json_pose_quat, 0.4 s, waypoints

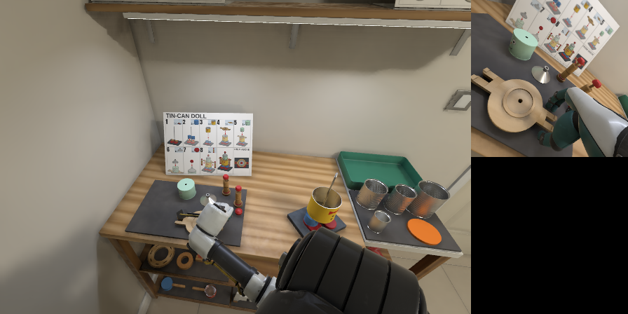R 380 -381 806, 0 0 -100, 52 -85 0, 48, tips 15 16 124, 23 79 125, 6 79 125, -10 40 66, -21 39 60. Base. Head -51 39. Camera 50 -71 1510, 48 -60 -64, -78 -63 1
{"arm": {"position": [0.380, -0.381, 0.806], "rotation": [0.002, -0.962, -0.272, 0.000], "gripper": 0.048, "thumb": [0.015, 0.016, 0.124], "index": [0.023, 0.079, 0.125], "middle": [0.006, 0.079, 0.125], "ring": [-0.010, 0.040, 0.066], "little": [-0.021, 0.039, 0.060]}, "base": [0.000, 0.000, 0.000], "head": [-0.890, 0.682]}

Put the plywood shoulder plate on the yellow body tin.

{"arm": {"gripper": 0.035, "thumb": [0.015, 0.023, 0.124], "index": [0.023, 0.070, 0.125], "middle": [0.006, 0.072, 0.125], "ring": [-0.010, 0.040, 0.065]}, "base": [0.000, 0.000, 0.001]}
